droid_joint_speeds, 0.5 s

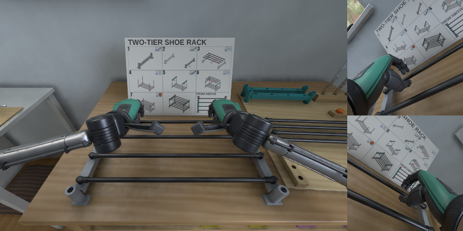R joints 58 52 -56 128 9 -74 67, 572 -139 58, 44 0 -90, 90 0 44, 22, tips 15 28 125, 24 66 126, 7 66 126, -10 40 63, -21 39 57. L joints 78 54 -77 127 12 -74 79, 571 122 59, 44 0 -90, -90 0 -44, 23, tips 15 -28 125, 24 -66 125, 7 -66 125, -10 -40 62, -22 -40 56. Torso joints 156. Base. Head 0 27. Camera 198 0 403, 75 0 -66, 0 -100 0

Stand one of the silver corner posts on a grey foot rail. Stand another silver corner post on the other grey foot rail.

[0.03, 0.08, 0.29, -0.08, 0.48, 0.22, 0.19, 0.73, 0.000, -0.003, 0.000, 0.000, 0.004, 0.000, -0.002, 0.004, 0.000, 0.000, 0.000, 0.003, -0.001, 0.000, 0.002, 0.04, 0.18, 0.24, -0.06, 0.44, 0.34, 0.19, 0.74, 0.000, 0.000, 0.000, 0.000, -0.002, 0.001, 0.000, -0.004, 0.000, 0.000, 0.000, 0.005, 0.001, 0.000, 0.006, 0.000, 0.000, 0.000, 0.000, 0.00, 0.00]
